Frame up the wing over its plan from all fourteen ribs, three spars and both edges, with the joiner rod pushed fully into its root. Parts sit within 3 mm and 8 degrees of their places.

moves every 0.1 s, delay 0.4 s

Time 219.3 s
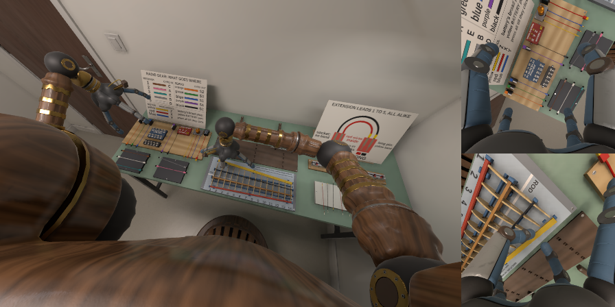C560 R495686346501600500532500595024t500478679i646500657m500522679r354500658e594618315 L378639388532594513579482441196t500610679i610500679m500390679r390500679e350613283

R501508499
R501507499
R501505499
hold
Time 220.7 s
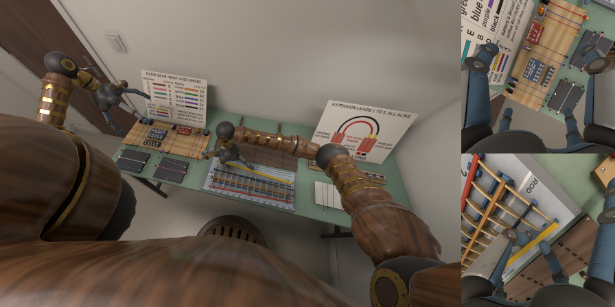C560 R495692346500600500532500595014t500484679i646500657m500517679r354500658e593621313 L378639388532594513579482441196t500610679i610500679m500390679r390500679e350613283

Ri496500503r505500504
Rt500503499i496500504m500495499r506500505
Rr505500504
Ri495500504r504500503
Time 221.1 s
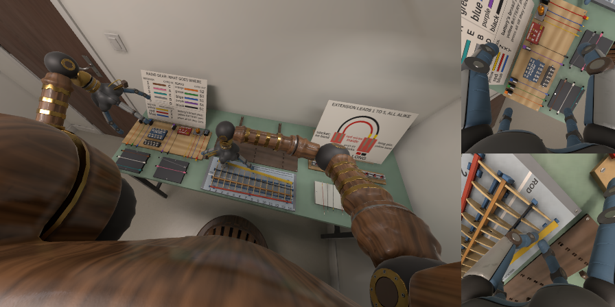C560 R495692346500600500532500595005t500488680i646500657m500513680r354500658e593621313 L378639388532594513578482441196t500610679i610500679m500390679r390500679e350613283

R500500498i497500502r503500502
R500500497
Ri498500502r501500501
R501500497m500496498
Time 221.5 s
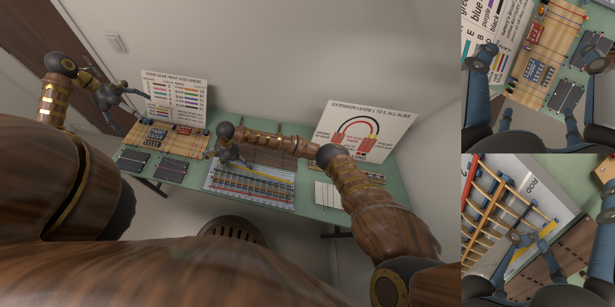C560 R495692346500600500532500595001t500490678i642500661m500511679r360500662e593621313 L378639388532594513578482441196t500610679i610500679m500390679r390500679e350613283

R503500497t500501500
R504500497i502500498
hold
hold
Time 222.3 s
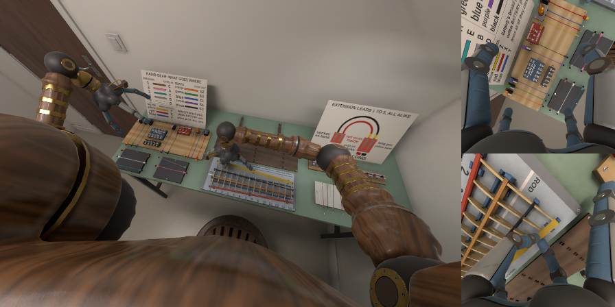C560 R495692345500600500532500595000t500492678i637500665m501510679r363500665e594621312 L378639388532594513578482441196t500610679i610500679m500390679r390500679e350613283

Rt500490501i505500496m499508500r493500494
Rt500489501m499509500r494500495
Rm500509500r495500496
Ri505500496m500505500r495500496
Ri505500496m500502500r496500496
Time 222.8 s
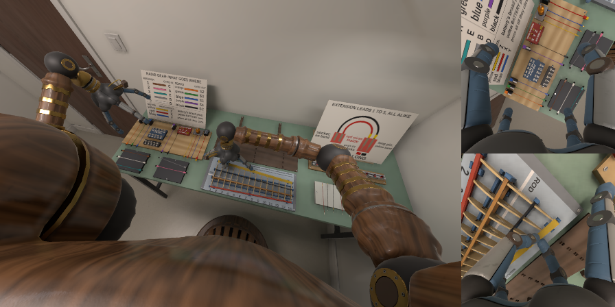C560 R495692345500600500532500595001t500491678i635500667m501511679r361500664e594621312 L378639388532594513578482441196t500610679i610500679m500390679r390500679e350613283

Ri505500496
Ri505500495r497500497
Ri504500496r495500496
Ri504500496r497500497
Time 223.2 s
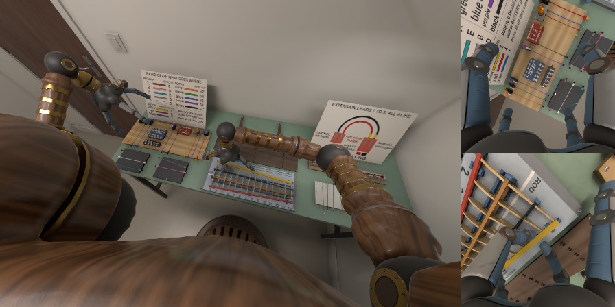C560 R495692345500600500532500595020t500480679i639500664m500520679r357500660e594621312 L378639388532594513578482441196t500610679i610500679m500390679r390500679e350613283

Rr497500497
R500498499
R500495499
R501489499e500493505
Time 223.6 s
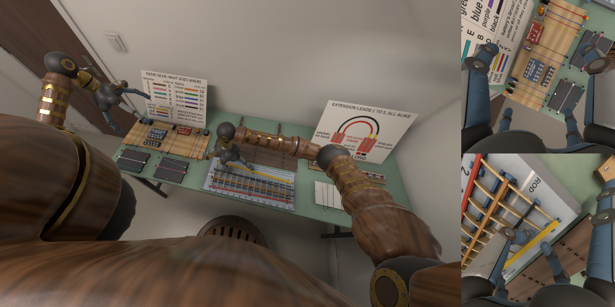C560 R495692345500600500532500595021t500480679i642500661m500520679r356500659e594621312 L378639388532594513578482441196t500610679i610500679m500390679r390500679e350613283

R501482499e501491506
R501478499e500491506
R500477498e499491506
R500480499e499492506
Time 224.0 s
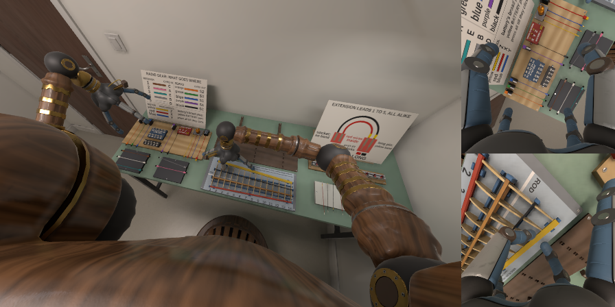C560 R495691345500600500532500595021t500480679i642500661m500520679r354500657e594621312 L378639388532594513578482441196t500610679i610500679m500390679r390500679e350613283

R500485499
R501492499
R501497499
R501499499
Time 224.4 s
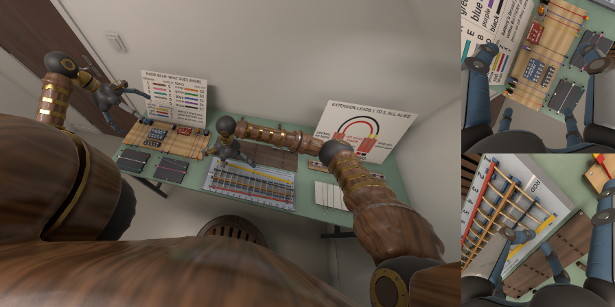C560 R495682345500600500532500595021t500480679i642500661m500520679r354500657e595617315 L378639388532594513578482441196t500610679i610500679m500390679r390500679e350613283

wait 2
Rt500495502i503500497m500504502r502500502
Rt500474508i495500504m500526508r510500508
Rt500452509i481500512m500558508r523500516
Rt500430501i472500515m500574501r531500518
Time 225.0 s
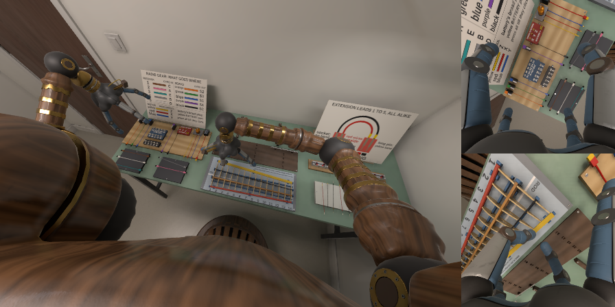C560 R495679345500600500532500595021t500480679i642500661m500520679r354500657e595615316 L378639388532594513579482441196t500610679i610500679m500390679r390500679e350613283

Rt500440494i476500511m500566493r527500514
Rt500457491i485500505
Rt500480494
hold
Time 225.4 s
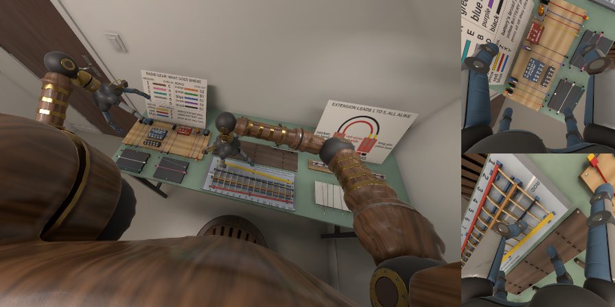C560 R495679345500600500532500595092t500445688i629500671m500556688r368500668e595615316 L378639388532594513578482441196t500610679i610500679m500390679r390500679e350613283

hold
hold
hold
R502499499t500509500i494500500m500495500r506500500
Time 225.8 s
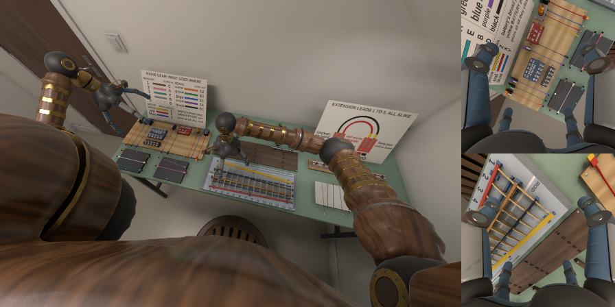C560 R495679345500600500532500595195t500391680i610500679m500608680r389500679e595615316 L378639388532594513578482441196t500610679i610500679m500390679r390500679e350613283

R504499500t500512500i489500500m500490500r512500500
R507500502500502501500t500511500i488500500m500489500r512500500
R509500503500503501500t500508500i489500500m500490500r511500500
R512500504500504500500t500505500i489500500m500490499r511500500
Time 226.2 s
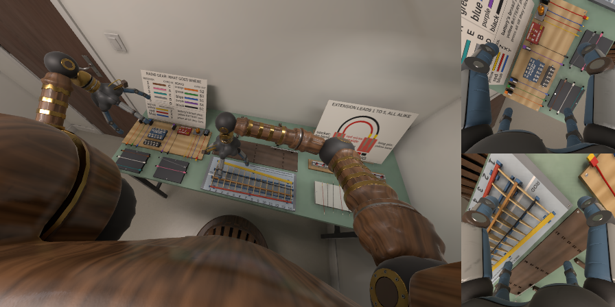C560 R495679345500600500532500595195t500390679i610500679m500609679r390500679e595615316 L378639388532594513578482441196t500610679i610500679m500390679r390500679e350613283

R515501505500505500500t500505500i489500500m500490500r511500500
R519501507500506500500t500505500i489500500m500490500r511500500
R522501508500506500500t500507500i489500500m500489500r511500500e513498495
R525501510500507500500t500508500i489500500m500489500r512500500
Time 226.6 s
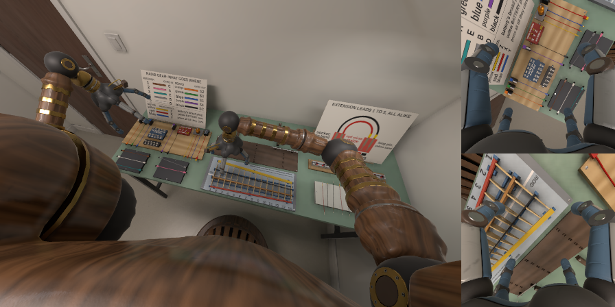C560 R498679347500600500535500594172t500404679i595500679m500596680r405500679e597616315 L378639388532594513578482441196t500610679i610500679m500390679r390500679e350613283

R527502511500508500500t500508500i489500500m500490500r512500500
R528502511500508500500t500508500i489500500m500489500r512500500
R528502511500509499500t500508500i488500500m500489500r512500500
R528501512500509499500t500509500i488500500m500489500r512500500e514498493
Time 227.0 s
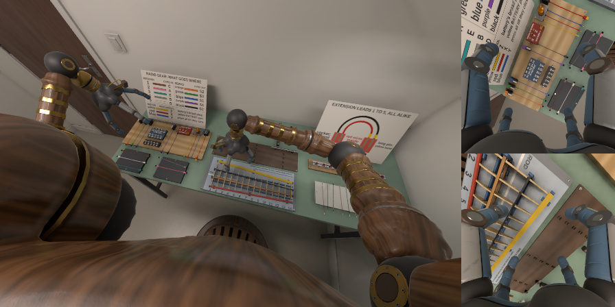C560 R507680350500600500544500590152t500412679i582500679m500583679r418500679e603617312 L378639388532594513578481441196t500610679i610500679m500390679r390500679e350613283

R528501512501509500500t500509500i488500500m500488500r512500500e515498493
R529501512501509500500t500509500i488500500m500488500r512500500e514499492
R529502511500508500500t500511500i488500500m500488500r512500500
R529502511500508500500t500512500i487500500m500487500r512500500
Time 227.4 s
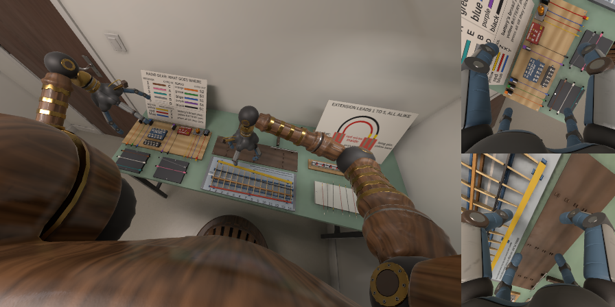C560 R519681356500600499555500583129t500422679i568500679m500570679r433500679e610618307 L378639388532594513578482441196t500610679i610500679m500390679r390500679e349613283

R529502511500509500500t500512500i487500500m500487500r512500500
R528501512500509499500t500513500i487500500m500487500r513500500
R528502512500509499500t500513500i487500500m500487500r513500500e509497495
R528502511501508500500t500513500i487500500m500486500r513500500e510497494
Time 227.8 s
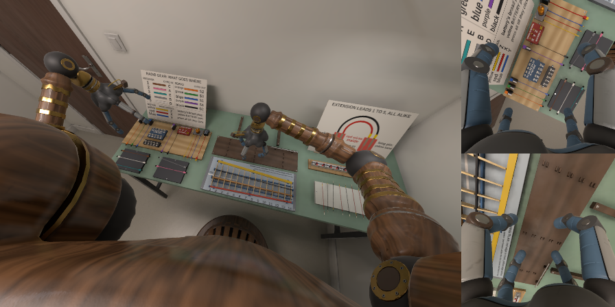C560 R531682361500600500566500575103t500434679i554500679m500556679r447500679e617617303 L378639388532594513578482441196t500610679i610500679m500390679r390500679e349613283

R527502511501508500500t500513499i487500499m500486499r513500499e509498494
R526501510500508500500t500513499i487500499m500486499r513500499
R523501509500507500500t500513500i488500500m500486500r512500500
R519501508500506500500t500512500i495500500m500495500r505500500
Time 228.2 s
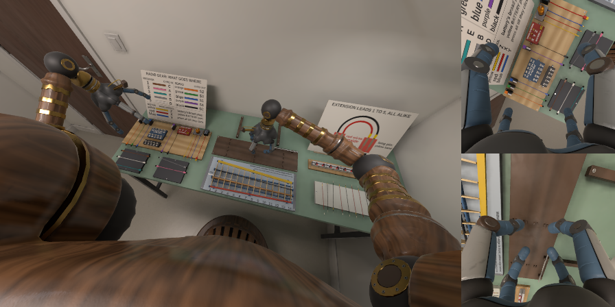C560 R543683367500600500575500566071t500450679i539500679m500541680r461500679e622618299 L378639388532594513578482441196t500610679i610500679m500390679r390500679e349613283

R516501506501505500500t500512500i495500500m500494500r505500500
R513500504501504499500t500503499i494500498m500494498r505500498
R511500503500503499500t500510494i480500490m500479490r520500490
R508500502500502500500t500504500i499500500m500499500r501500500
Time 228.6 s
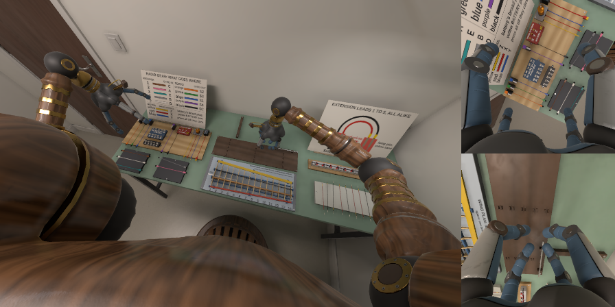C560 R554684372500600500582501557039t500466679i525500679m500525680r475500679e625617296 L378639388532594513578482441196t500610679i610500679m500390679r390500679e349613283

R505500501t500502502
hold
Rt500503498i497500498m500497498r503500498
Rt500502500i502500501m500502501r498500501
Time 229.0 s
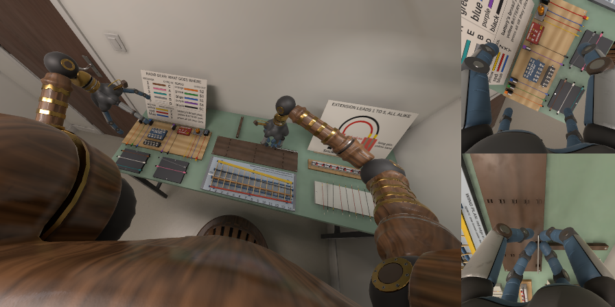C560 R559684374500600500585500552016t500477676i513500675m500513675r487500675e627617294 L378639388532594513579482441196t500610679i610500679m500390679r390500679e349613283

hold
Rt500498502i505500502m500505502r494500502
hold
Ri502500500m500502500r498500500
Rt500499500
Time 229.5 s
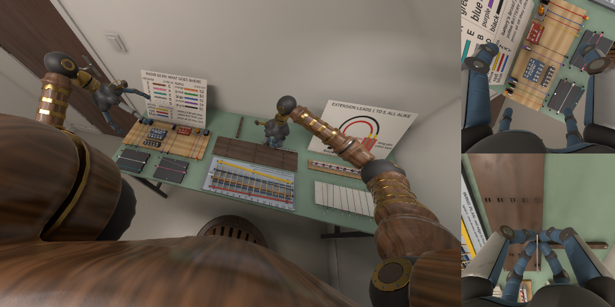C560 R560685374500600500586500552020t500479678i518500678m500518678r482500677e627617294 L378639388532594513578482441196t500610679i610500679m500390679r390500679e349613283

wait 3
R502506498
R503513497e499503499
R503516497
R502513498
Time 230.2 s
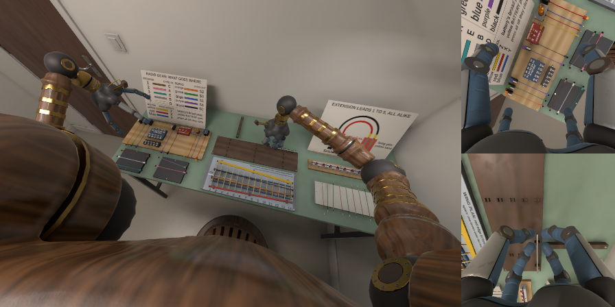C560 R560685374500600500586500552026t500477679i523500679m500523679r477500679e627617294 L378639388532594513579482441196t500610679i610500679m500390679r390500679e349613283

R502511498
R502509498
R501506498
R501503498
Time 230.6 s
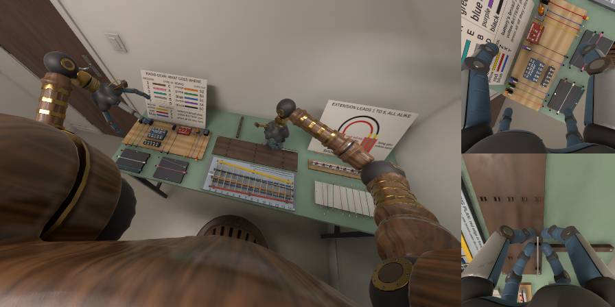C560 R561689374500600500586500552026t500477679i523500679m500523679r477500679e627619293 L378639388532594513579482441196t500610679i610500679m500390679r390500679e349613283

hold
hold
hold
Rt500506500i495500500m500495500r505500500
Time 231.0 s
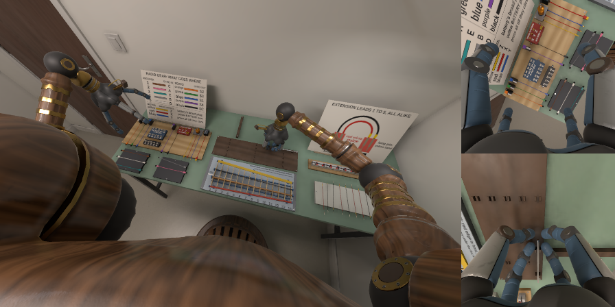C560 R561693373500600500586500552026t500477679i523500679m500523679r477500679e626621292 L378639388532594513578482441196t500610679i610500679m500390679r390500679e349613283

Ri490500500r510500500
Rt500506500i495500500m500494500r505500500
Rt500506500i494500500m500494500r506500500
Rm500494500r504500500
Rt500503498i495500497m500496497r506500497
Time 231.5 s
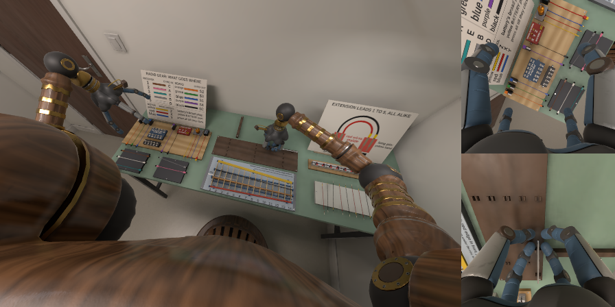C560 R561694373500600500586500552022t500480679i521500679m500521679r479500679e626621292 L378639388532594513578482441196t500610679i610500679m500390679r390500679e349613283

Rt500502497i494500496m500495496r506500496
Rt500501500i499500500m499497499r502501499
Rt500499501i501500501m499499500
Rt500502499i496500498m499495497r505501497
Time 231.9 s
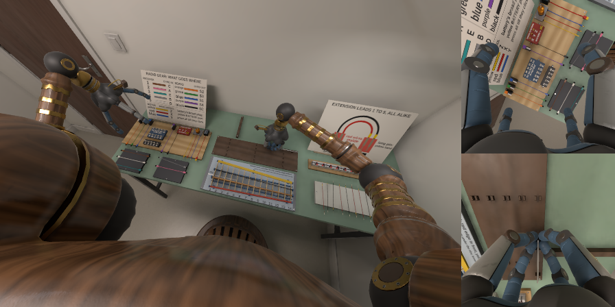C560 R561693373500600500586500552009t500487679i514500679m500515680r485499680e626621292 L378639388532594513578482441196t500610679i610500679m500390679r390500679e349613283

Rt500503498m499495497r506501497
hold
hold
hold
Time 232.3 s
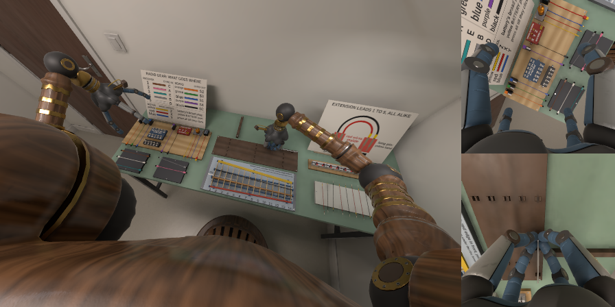C560 R561694373500600500586500552009t500487679i513500679m501515679r486499679e626621292 L378639388532594513578482441196t500610679i610500679m500390679r390500679e349613283

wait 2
R499499499
R497499500
R494500501
R492500501
R492499501
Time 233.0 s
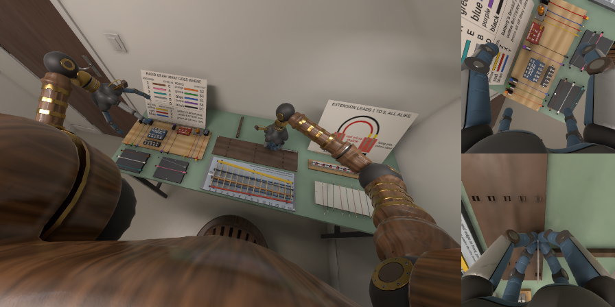C560 R561694373500600500586500552007t500488678i512500678m501514678r487499679e626621291 L378639388532594513578482441196t500610679i610500679m500390679r390500679e349613283

R494499500
R496499500
Re498497504
hold
